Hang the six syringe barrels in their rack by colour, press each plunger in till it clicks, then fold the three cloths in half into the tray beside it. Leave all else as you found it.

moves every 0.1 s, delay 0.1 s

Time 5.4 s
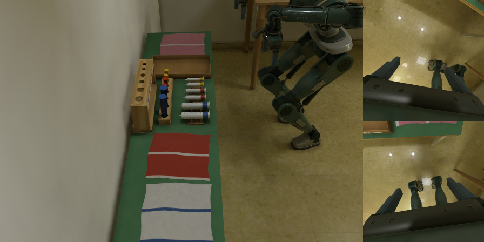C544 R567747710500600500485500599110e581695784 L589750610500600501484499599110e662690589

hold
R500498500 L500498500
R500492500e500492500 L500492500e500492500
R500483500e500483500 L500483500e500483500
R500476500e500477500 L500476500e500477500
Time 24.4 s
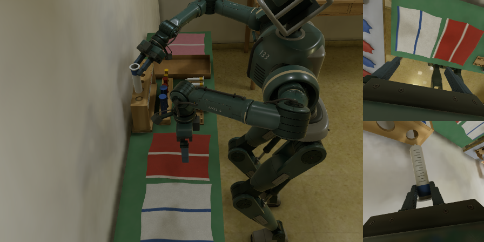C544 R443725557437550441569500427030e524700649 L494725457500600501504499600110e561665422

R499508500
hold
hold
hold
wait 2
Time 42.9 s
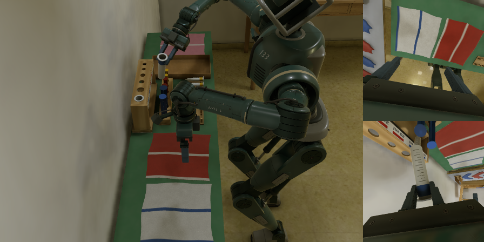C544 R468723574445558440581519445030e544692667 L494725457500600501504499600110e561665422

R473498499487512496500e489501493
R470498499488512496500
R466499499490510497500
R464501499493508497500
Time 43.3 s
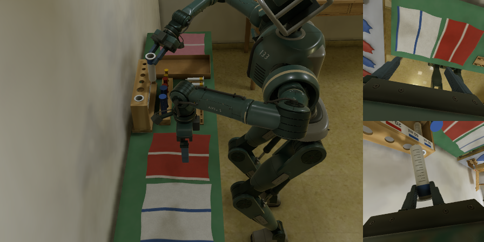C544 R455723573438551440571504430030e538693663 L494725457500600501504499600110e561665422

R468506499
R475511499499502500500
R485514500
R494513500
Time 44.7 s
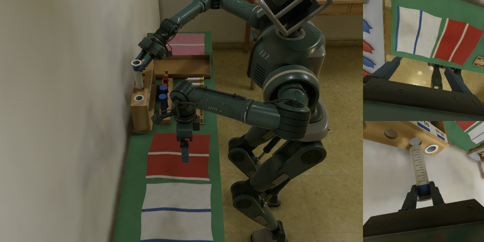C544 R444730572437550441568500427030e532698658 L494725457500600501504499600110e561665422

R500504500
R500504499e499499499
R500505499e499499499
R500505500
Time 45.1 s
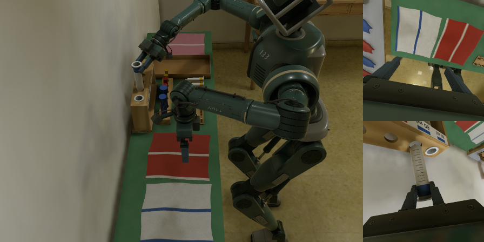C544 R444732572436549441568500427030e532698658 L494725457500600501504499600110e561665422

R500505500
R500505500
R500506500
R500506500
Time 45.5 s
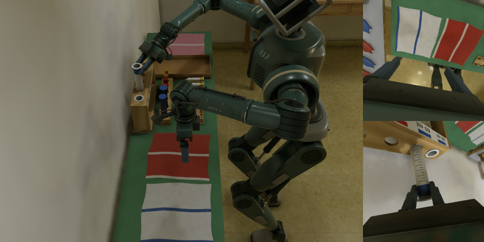C544 R444734572436549441568500427030e532699658 L494725457500600501504499600110e561665422

R500506500
R500505500
R500505500
R500506500
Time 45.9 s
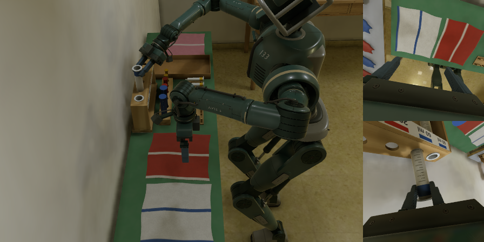C544 R444737572436549441568500427030e531700658 L494725457500600501504499600110e561665422

R500506500
R500506500
R500505500
R500505500
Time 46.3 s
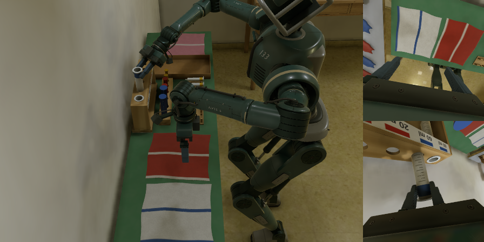C544 R444739572436549441568500427030e531701657 L494725457500600501504499600110e561665422

R500505500
R500506500
R500506500
R500506500
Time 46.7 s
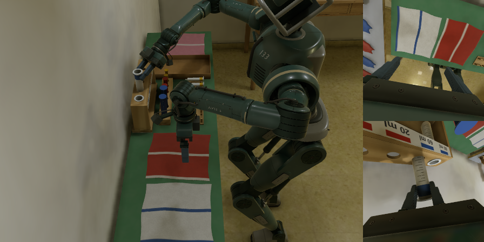C544 R444741572436549441568500427030e531703657 L494725457500600501504499600110e561665422

R500505500
R500505500
R500505500
R500506500
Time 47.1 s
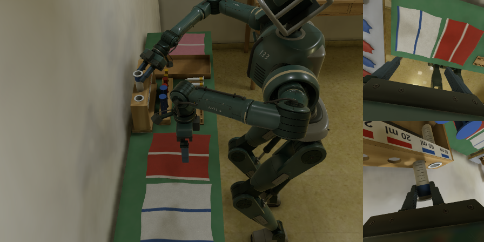C544 R444743572436549441568500427030e531703657 L494725457500600501504499600110e561665422

R500506500
R500506500
R500505500
R500505500
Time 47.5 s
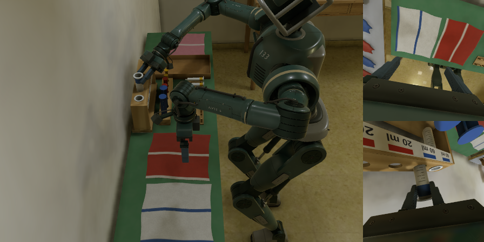C544 R444746572436549441568500427030e531705657 L494725457500600501504499600110e561665422

R500505500
R500506500
R500506500
R500506501
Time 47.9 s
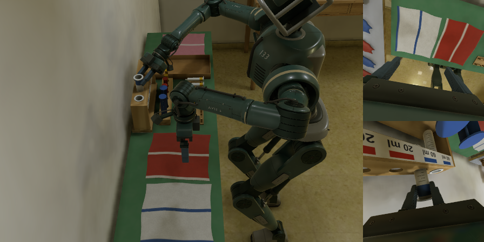C544 R444748572437549441568500427030e531706657 L494725457500600501504499600110e561665422

R500505501e499499499
R500505500
R500505500
R500506500
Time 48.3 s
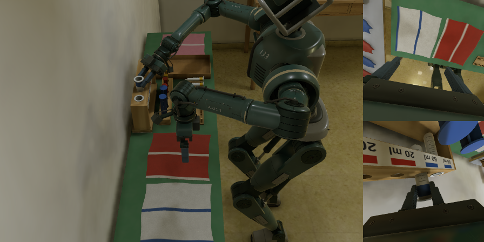C544 R444751572437549441568500427030e531707656 L494725457500600501504499600110e561665422

R500506500
R500506500
R500506500
R500505500
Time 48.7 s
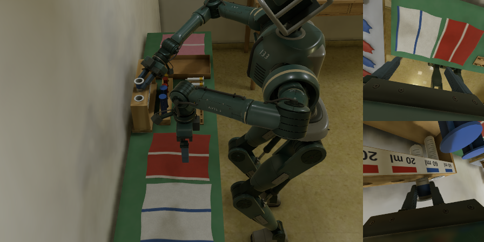C544 R444753572437549441568500427030e531708656 L494725457500600501504499600110e561665422

R500505500
hold
R500502500
hold
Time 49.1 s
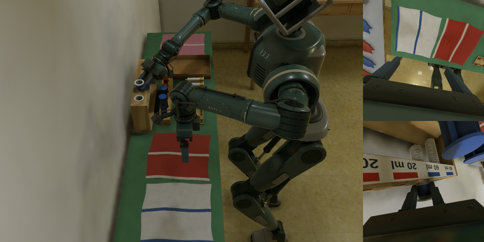C544 R444755572437549441568500427030e530709656 L494725457500600501504499600110e561665422

hold
R500500500500500500521
hold
hold
hold
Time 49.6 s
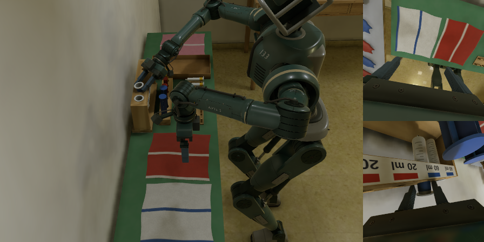C544 R444755572436549441568500427044e530709656 L494725457500600501504499600110e561665422

hold
hold
hold
R503495503
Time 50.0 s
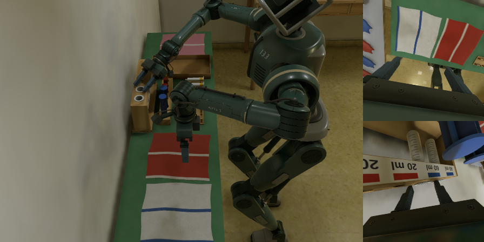C544 R444755572436549441568500427051e530709656 L494725457500600501504499600110e561665422

R507489506500499500500
R510484508502497501500
R513483509506495502497
R516484509509491503500
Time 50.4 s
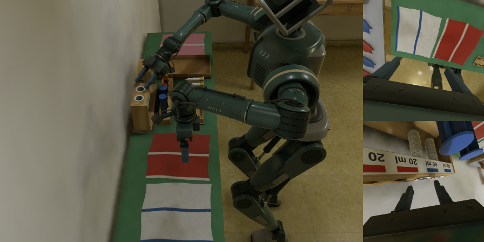C544 R447750575438550440570502429050e534704660 L494725457500600501504499600110e561665422

R518486509512488504500
R519489508513487504500
R520492506513487504500
R520495505513487505500
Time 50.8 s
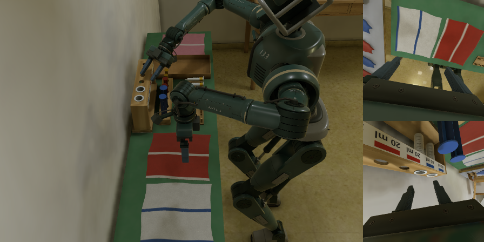C544 R455745578445557439580518443048e538698664 L494725457500600501504499600110e561665422

R519497505513487505497
R518499504513487505500e507492504
R518501504513487504500
R517501504513488504500
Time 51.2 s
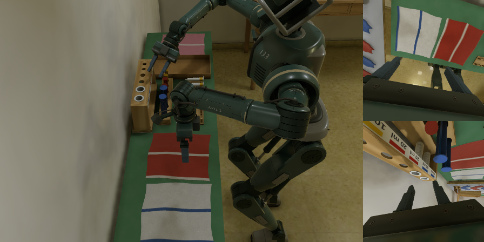C544 R462744581451564441587533464045e542696666 L494725457500600501504499600110e561665422

R517502504513488505500
R517503503513487505500
R516502503514487504500
R516502504513487504500
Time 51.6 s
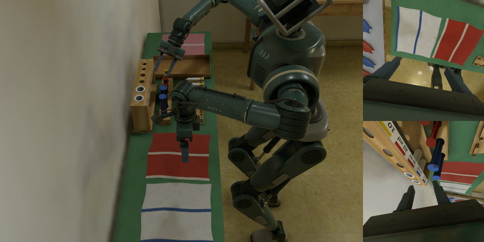C544 R469745582456571445589543485045e544695667 L494725457500600501504499600110e561665422

R516502504513487505500
R515502504513488505500
R515502503513488504497
R515503504513487504497
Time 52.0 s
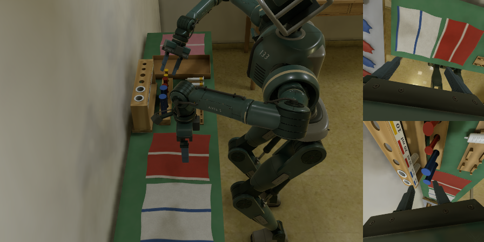C544 R476745584461579452585551513044e546692668 L494725457500600501504499600110e561665422

R515503504513487504500
R515504504513487504500
R515505504513487505500e501491498
R514505504513488505500e501492499
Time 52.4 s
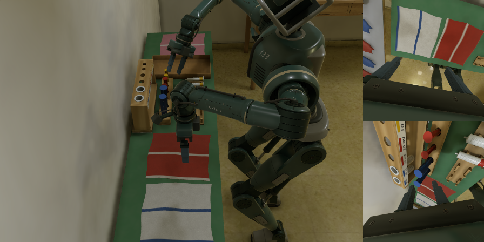C544 R482746586464584460578551536042e546691668 L494725457500600501504499600110e561665422

R514506504513488505500
R514507504514487504500
R514508504514487504500
R513508503513487504500
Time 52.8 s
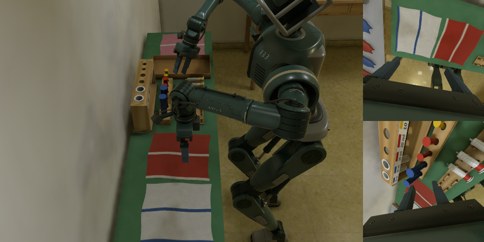C544 R488749588464588470565547559042e547689668 L494725457500600501504499600110e561665422

R512509503513487505497
R512510504513488505500
R512511503513488504500
R511513503513488504500
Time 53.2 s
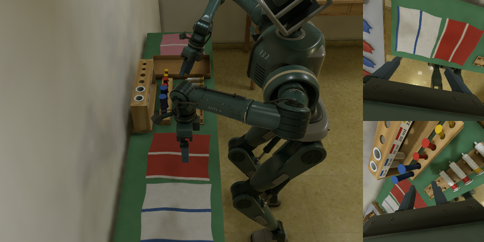C544 R494753590461590481547537580039e545688667 L494725457500600501504499600110e561665422

R511514503513487504500
R511515503513487505500
R510515503513488505500
R509517503513488504500e489500493
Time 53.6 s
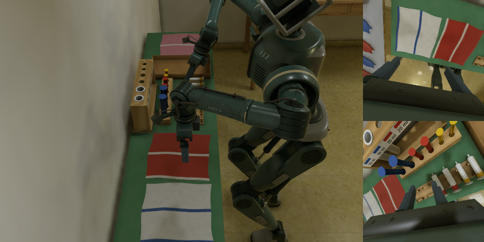C544 R498759591457590491528523593039e542689665 L494725457500600501504499600110e561665422

R509519503513487504500e488501492
R509522502513487504500e485505490
R509524502512488504500e484508489
R509527501508492503500e488518494
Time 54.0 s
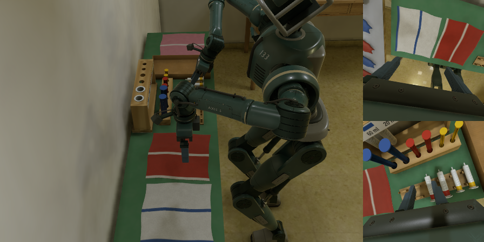C544 R501766592453588499512508599039e538690662 L494725457500600501504499600110e561665422

R508528500504496502500e493529497
R506525500
R504518500
R502509500500500500500
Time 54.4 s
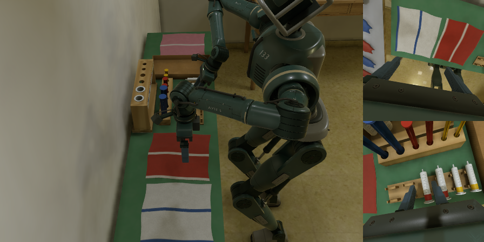C544 R505778592450587502504500600039e534700660 L494725457500600501504499600110e561665422

hold
hold
hold
R499503500
R499508500
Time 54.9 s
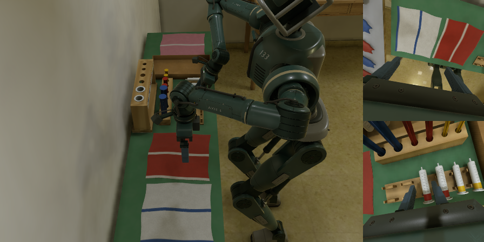C544 R505780592450587502503500600039e533701660 L494725457500600501504499600110e561665422

R500513501
R501515501
R500515501
R500515501e501513500
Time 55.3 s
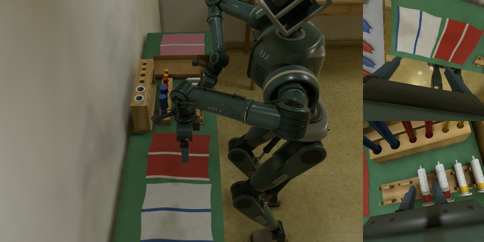C544 R505786593450587502503500600039e533705659 L494725457500600501504499600110e561665422

R500512500e503514502
R500508500e504513502
R500504500
hold
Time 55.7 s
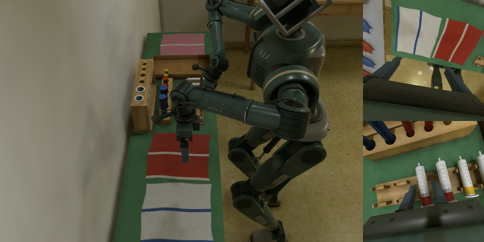C544 R505790593450587502504500600039e534709659 L494725457500600501504499600110e561665422

R500500500
R500500500500499500495
hold
R500500500500500500495
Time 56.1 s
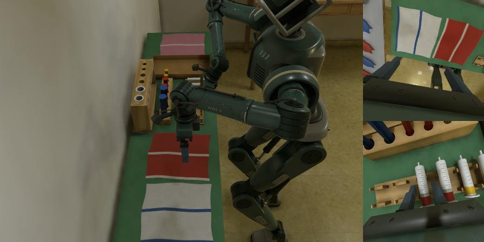C544 R505790593450587502503500600034e534709660 L494725457500600501504499600110e561665422

hold
R500500500500500500495
hold
R500500500500500500495
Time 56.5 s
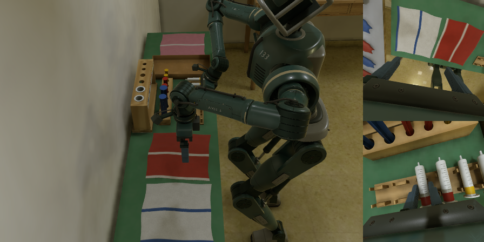C544 R505790593450587502503500600024e534709660 L494725457500600501504499600110e561665422

hold
R500500500500500500495
hold
R500500500500500500495
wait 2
R500494500
R500488500
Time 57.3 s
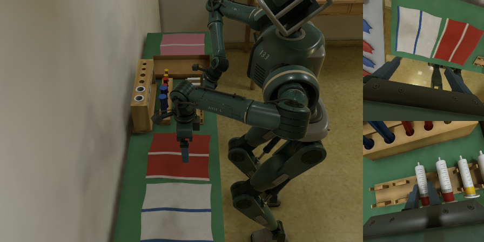C544 R505790593450587502503500600021e534709660 L494725457500600501504499600110e561665422

R500480500
R499474500500501500500
R498471500496504499500
R497471499492508497500
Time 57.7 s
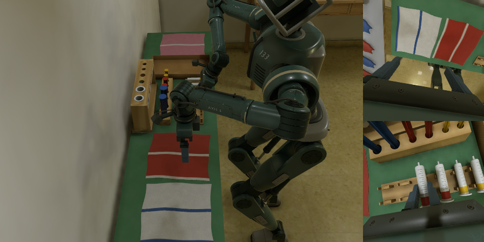C544 R505783593450587502503500600021e535705661 L494725457500600501504499600110e561665422

R497474499489511496500
R496477498488512496500
R495479499488512496500
R494481499488512496500
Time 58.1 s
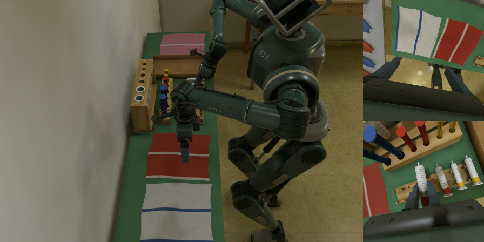C544 R504771592455589496518514597021e541700665 L494725457500600501504499600110e561665422

R494482499487512496500
R494483498487512495500
R493484499487512495500
R493485499488512496500
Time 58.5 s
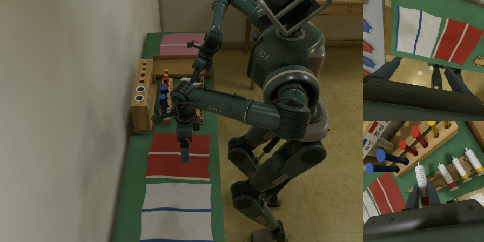C544 R501762592460591486539531587021e547697670 L494725457500600501504499600110e561665422

R492485499488512496500e508495503
R492485498488512496500
R492486498487512496500
R492487499487512496500
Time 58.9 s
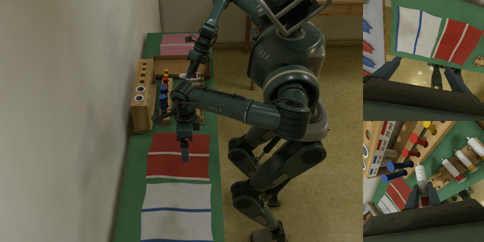C544 R498757591462590478553541574021e550696671 L494725457500600501504499600110e561665422

R491487499488512495500
R491487498488512495500
R491488498488512496500
R491488499487512496500
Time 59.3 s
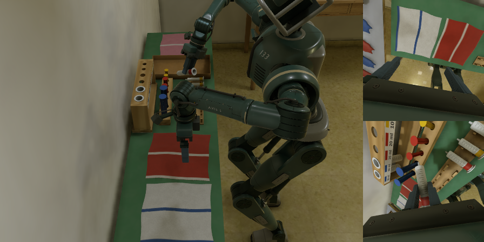C544 R495751590464588468568548555021e553696672 L494725457500600501504499600110e561665422

R490488499487512496500
R489488499487512496500
R488489498488512496500
R488490499488512495500
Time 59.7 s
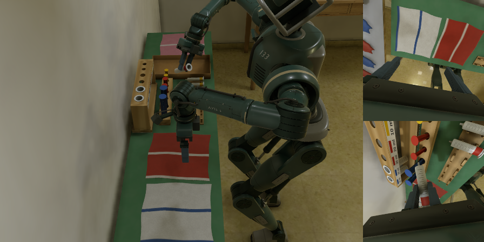C544 R490746590463583459580551532021e555697673 L494725457500600501504499600110e561665422

R488490498487513495500
R487490499487513496500
R486491499488512496500
R486492499488512496500
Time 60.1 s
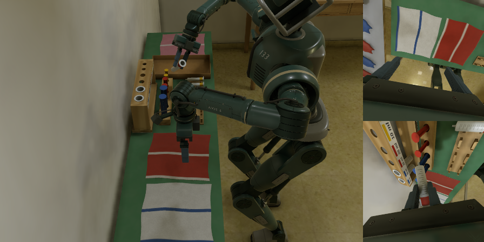C544 R484741589460577450587548504021e555697674 L494725457500600501504499600110e561665422

R486492498487512496500
R485492498487512496500e497498498
R484493499488512496500
R483493499488512496500
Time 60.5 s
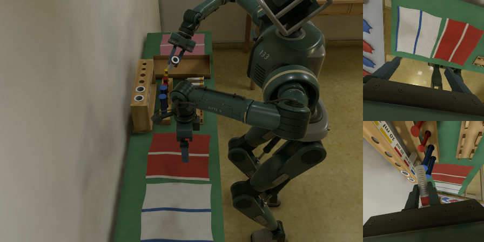C544 R479739588456571445589542483021e555698673 L494725457500600501504499600110e561665422

R483495499487512495500
R483495499487512495500
R481496499488512496500
R480496499488513496500
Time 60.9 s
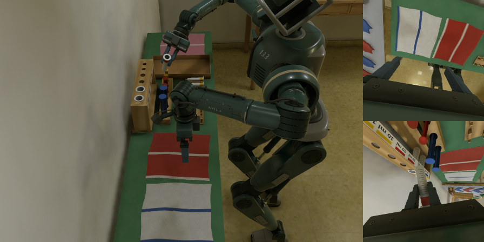C544 R472736588451564441587530461021e553698672 L494725457500600501504499600110e561665422

R479497499487513496500
R479498499487512496500
R477498499488512496500
R474498499488512496500
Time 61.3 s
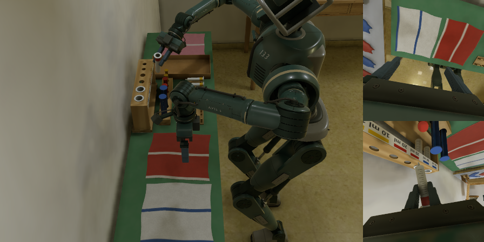C544 R462735587443556440578514439021e548700670 L494725457500600501504499600110e561665422

R471499499489510496500e483500490
R469501500491508497500
R470506500495505499500
R476512499
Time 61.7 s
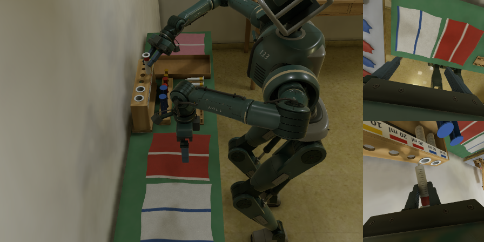C544 R451735586438551440570501429021e543700667 L494725457500600501504499600110e561665422

R485514500
R494512500
R499508500
hold
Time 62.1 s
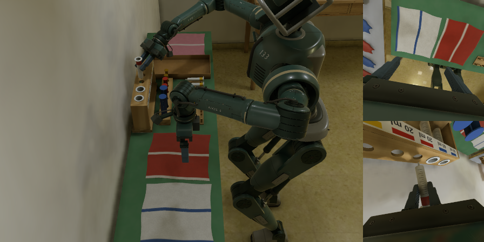C544 R444740586437550440569500428021e538703664 L494725457500600501504499600110e561665422

hold
hold
R500501500
R500503500
R500504500500501499500
